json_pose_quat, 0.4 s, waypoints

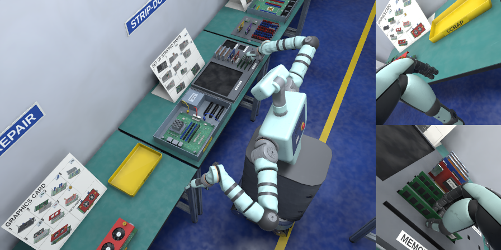R 447 -550 44, 8 -3 -100, 99 -8 8, 9, tips 13 28 105, 18 50 106, 3 50 105. L 318 488 113, 0 0 -100, -87 -50 0, 81, tips 13 10 103, 18 -89 104, 3 -90 105. Base. Camera -15 1029 1511, 32 -50 -80, -88 -47 -6
{"right": {"position": [0.447, -0.550, 0.044], "rotation": [0.036, 0.735, 0.677, 0.019], "gripper": 0.009, "thumb": [0.013, 0.028, 0.105], "index": [0.018, 0.050, 0.106], "middle": [0.003, 0.050, 0.105]}, "left": {"position": [0.318, 0.488, 0.113], "rotation": [0.000, 0.866, -0.499, -0.002], "gripper": 0.081, "thumb": [0.013, 0.010, 0.103], "index": [0.018, -0.089, 0.104], "middle": [0.003, -0.090, 0.105]}, "base": [0.000, 0.000, 0.000]}

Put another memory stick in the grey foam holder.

{"right": {"position": [0.447, -0.550, 0.060], "rotation": [0.030, 0.734, 0.679, 0.016], "gripper": 0.012, "thumb": [0.013, 0.027, 0.105], "index": [0.018, 0.051, 0.106], "middle": [0.003, 0.052, 0.106]}, "left": {"rotation": [-0.001, 0.866, -0.500, 0.001]}}
